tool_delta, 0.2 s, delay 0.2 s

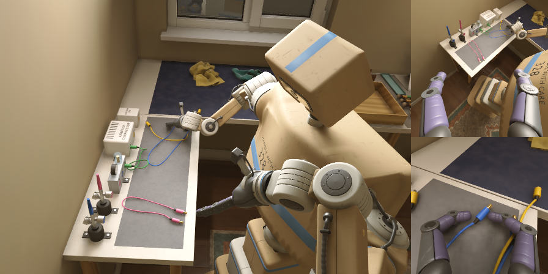R -76 940 1260, -29 59 75, 93 0 36, 27, tips 0 -22 130, 0 22 131. L 75 556 502, -41 71 57, 69 -18 71, 126, tips 0 75 146, 0 -74 147. Base. Camera 945, 4 63 78, 100 -6 0

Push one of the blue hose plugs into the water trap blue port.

R497500502500500500487t500506500i500492500 L500499499500500500500 B500500500
